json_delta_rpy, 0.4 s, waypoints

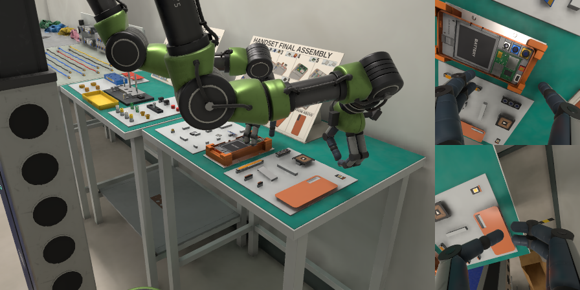R 483 -338 93, 0 0 -100, -26 -97 0, 10, tips 0 -14 129, 12 13 131, -12 13 131. L 514 -34 48, -15 -4 -99, 95 27 -16, 106, tips 0 62 146, 12 -61 147, -12 -61 147. Base. Camera -229 -817 527, 54 73 -43, 80 -60 -2

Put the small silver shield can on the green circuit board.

{"right": {"position": {"x": 0.7, "y": 0.7, "z": -0.1}, "rotation": {"roll": -0.1, "pitch": 0.0, "yaw": 0.6}, "thumb": {"thumb_x": 0.0, "thumb_y": -0.1, "thumb_z": -0.1}, "index": {"index_x": 0.0, "index_y": -0.5, "index_z": 0.2}, "middle": {"middle_x": 0.0, "middle_y": -0.5, "middle_z": 0.2}}, "left": {"position": {"x": -0.2, "y": -0.4, "z": 0.2}, "rotation": {"roll": 0.2, "pitch": -0.1, "yaw": -0.2}, "grip": 0.58, "thumb": {"thumb_x": 0.0, "thumb_y": -18.6, "thumb_z": -2.4}, "index": {"index_x": 0.0, "index_y": 18.7, "index_z": -2.5}, "middle": {"middle_x": 0.0, "middle_y": 17.7, "middle_z": -2.0}}, "base": {"forward": 0.4, "left": -0.1, "turn_left": 0.0}}
